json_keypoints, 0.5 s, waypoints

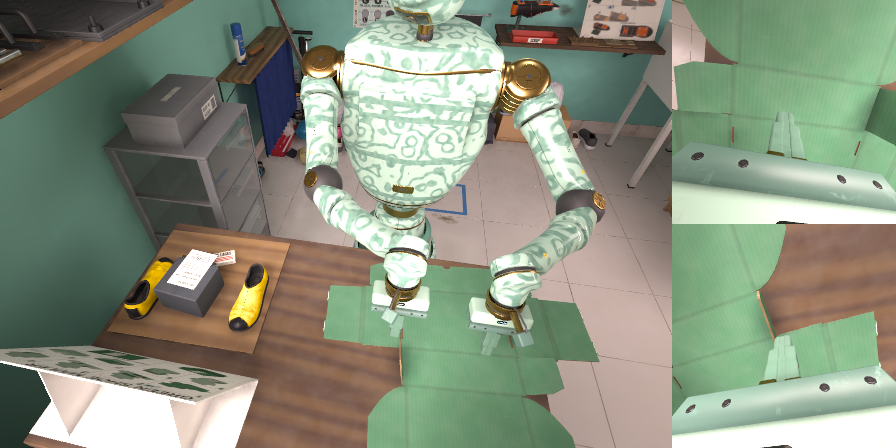R 569 26 90, 16 0 -99, 3 -100 0, 0. L 565 220 75, 18 0 -98, 3 -100 1, 0. Base. Camera 1018 1 838, -70 -16 -70, -21 98 -1
{"right": {"points": [550.2, 25.2, 208.3, 569.0, 35.8, 89.8, 569.6, 15.8, 89.8]}, "left": {"points": [543.1, 220.9, 193.5, 565.2, 210.5, 75.6, 564.6, 230.5, 75.4]}, "base": [0.0, 0.0, 0.000]}

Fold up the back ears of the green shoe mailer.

{"right": {"points": [482.8, -51.9, 228.9, 493.0, -41.1, 109.4, 494.0, -61.1, 109.4]}, "left": {"points": [481.3, 298.9, 232.2, 495.7, 288.4, 113.1, 494.7, 308.3, 112.9]}, "base": [0.2, 0.0, 0.000]}
